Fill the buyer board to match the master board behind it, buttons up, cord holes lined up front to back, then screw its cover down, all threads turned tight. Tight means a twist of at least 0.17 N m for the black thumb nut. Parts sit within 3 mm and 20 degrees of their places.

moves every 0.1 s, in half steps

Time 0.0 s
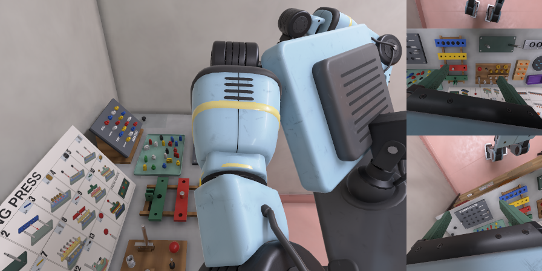C536 R565579422499600500477500403110e639546428 L512582337500600501477501403110e513556265

hold
E502501
E505502
E507503
hold
hold
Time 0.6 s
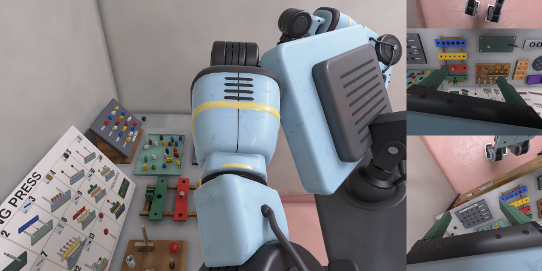C536 R565579422499600500477500403110e639546428 L512582337500600501477501403110e513556265

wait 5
R500498500 L500498500
R500490500e499498507 L500490500e496502505
R501480498e498490514 L503480500e492500509
R501470498e500480513 L503470500e492492509
R502462501e499470510 L500462500e498482509
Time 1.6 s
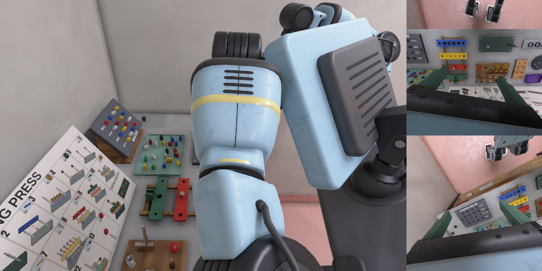C536 R565574422499600500477500403110e638544430 L513578337499600501477501403110e512556267

R500454500e498464506 L500452500e502474510
R500450500e497462503 L500448500e505468510
R500454500502500501500e500464503 L500454500e505468507
R500456500e500464503 L500456500500500503500e506464502
R500460500e500464503 L500460500e506462500
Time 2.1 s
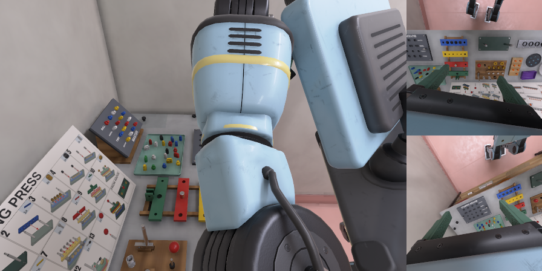C536 R565562422498600501477500403110e638533431 L513566337499600501477501403110e514547269

R500460500e502462501 L500460500500500500500e506460500
R500460500e502460501 L500460500e507458501
R500456500e502460501 L500456500e508456499
R501456498e502460501 L502456501e508456499
R501456498e503458500 L503456500e508456499
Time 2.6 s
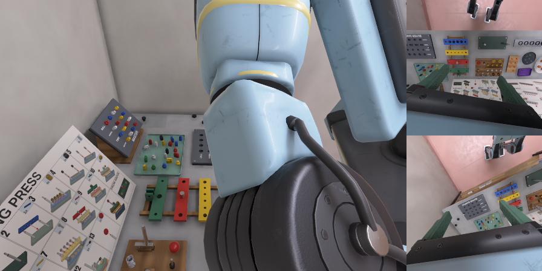C536 R565549422498600501477500403110e637522431 L513553337499600501477501403110e516535269

R500458500e503458500 L501456498e508458499
R500460500499500502500e503460500 L500460500e507460498
R500462500e504460501 L500462500e508460499
R502462501e503458500 L500462500e508460499
R500458500e503456500 L500458500500500503500e510460501
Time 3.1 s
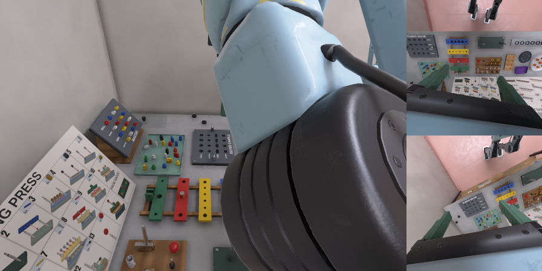C536 R566538422498600500477500403110e638511431 L513541336499600501477501403110e518524269

R500458500e502456501 L500460500e510460501
R500460500e503454500 L500460500500500500500e511460499
R500462500e503454500 L500462500e513460500
R497466500e502454501 L499468502e511464499
R497476500501500498500e502456504 L497478500e510468498
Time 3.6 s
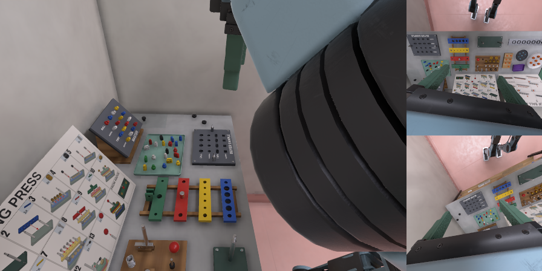C536 R566528422498600500477500403110e639498431 L513531336498600501477500403110e521513269

R496488502e499470504 L496490502500500497500e507480498
R496500502498500499500 L494500500
R497504500498500499500
L500496500
hold
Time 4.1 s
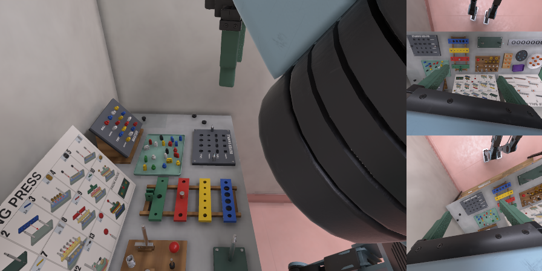C536 R564527422500600500477500403110e638494432 L512530337500600501477501403110e522511269

hold
hold
B501497504
B502492510
B503487518
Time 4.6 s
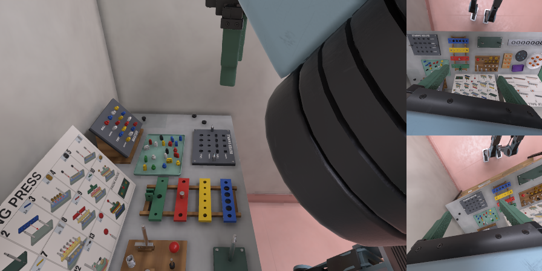C536 R563526422499600500478500402110e636494434 L512530336499600501479501402110e522510269

R500500506 B505482525
B507477531
B508473536
B509470540
B510468544
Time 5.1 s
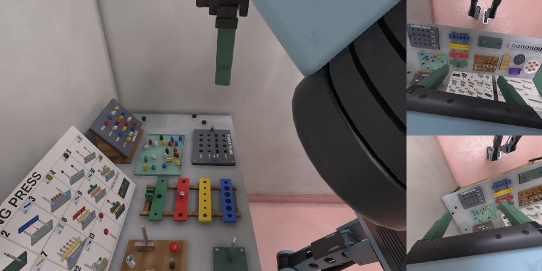C536 R548526429499600500490500400110e620494449 L508530337499600501491501400110e527510271

B511466547
B511465548
B511465548
B510466548
B510467546
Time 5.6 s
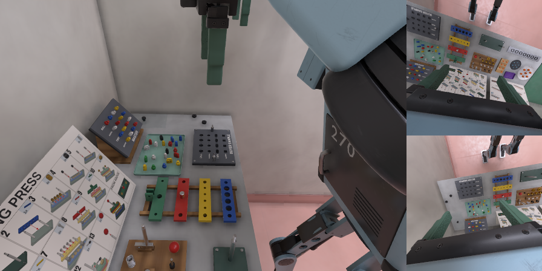C536 R527526434499600500507500400110e592494467 L503530337499600501507501400110e533510275

B509469542
B508473537
B507477532
B506480527
L501500497 B504485520
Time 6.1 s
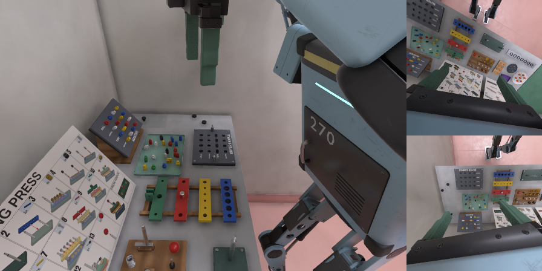C536 R507526436499600500522500403110e569494477 L498530336499600500523501403110e537510279

B503490513
B501496506
hold
hold
hold
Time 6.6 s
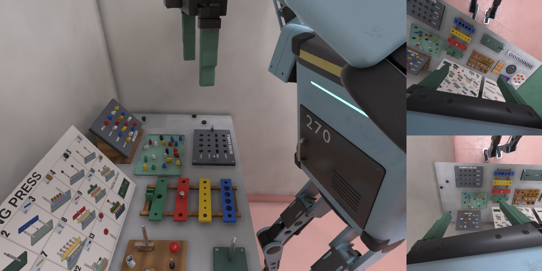C536 R505526435499600500525500403110e565494478 L498530335499600500525501403110e538510280

hold
hold
hold
hold
hold
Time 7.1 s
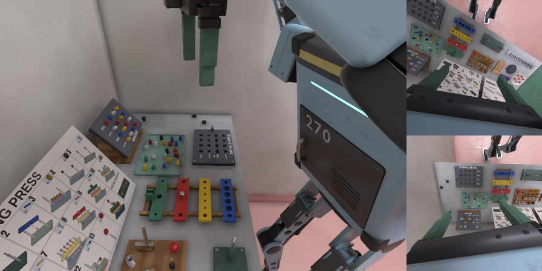C536 R505526436499600500525500403110e565494478 L498530335499600500525501403110e538510280

R499502503
R494510511500502500500
R487522522500506500500
R481536534500510500500e490530523
R476552542500512500500e486544534
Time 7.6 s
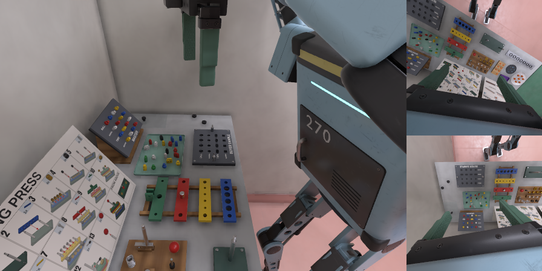C536 R502530440499600500520500402110e564498481 L498530335499600500525501403110e538510280

R473566550500512500500e483554537
R472578553500514500500e484564539
R471592551499516498500e482574540
R471604546501514497500e478580537
R473614539502512499500e477588533
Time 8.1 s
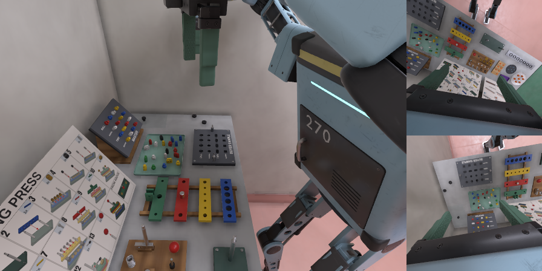C536 R494554454500600499507499400110e558516492 L498530335499600500525501403110e538510280

R475620529502512499500e477594529
R479620517502510499500e477596522
R483620505502508499500e478596515
R484618493e478596509
R490608485500502500500e478590500
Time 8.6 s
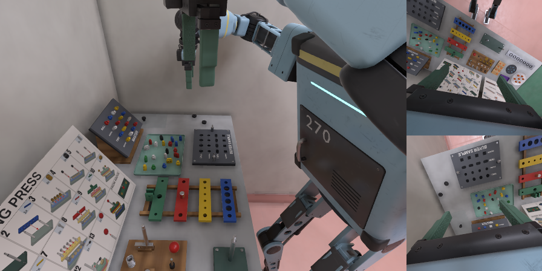C536 R488587457502600500499500400110e552543497 L498530335499600500525501403110e538511280

R493594477501502502500e486578497
R496584474e487570495
R495566472499500503500
R497550476
R499536481
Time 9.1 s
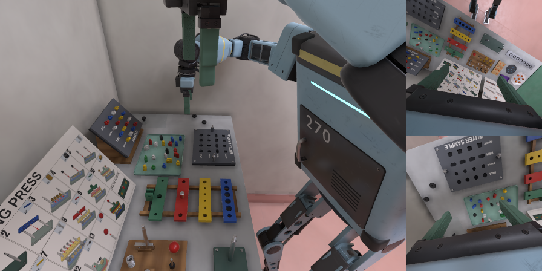C536 R487607451501600500498500400110e549561495 L498530335499600500525501403110e538510280

R500522489
R500508496
hold
hold
R487532499501496502460
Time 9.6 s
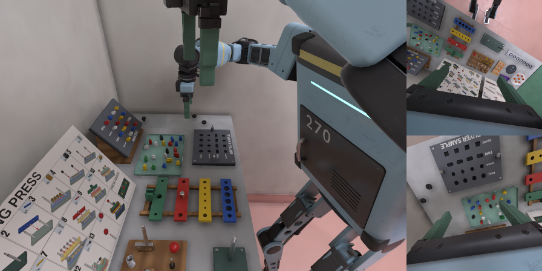C536 R487611449500600500498500400110e548564495 L498530335499600500525501403110e538510280

R471568499501492502460
R465586499498492501460
R461590499498492501460
R462596498501492502460
R462594498501492502462
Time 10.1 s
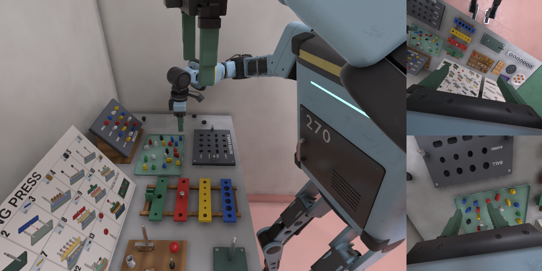C536 R477634449500600500505500400050e544581488 L498530335499600500525501403110e538510280

R465584499501492502500
R471566499501492502500
R485538500
hold
hold
